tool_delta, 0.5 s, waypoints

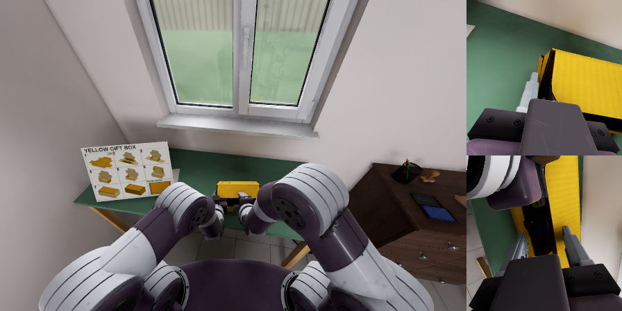R 36 631 358, -14 68 72, 1 -72 69, 60. L -74 667 421, -1 42 91, 100 -3 2, 22. Base. Camera 1517, 0 69 72, 100 0 0

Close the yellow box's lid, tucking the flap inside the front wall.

R500499500500501500499 L504489468497497509478 B500499500
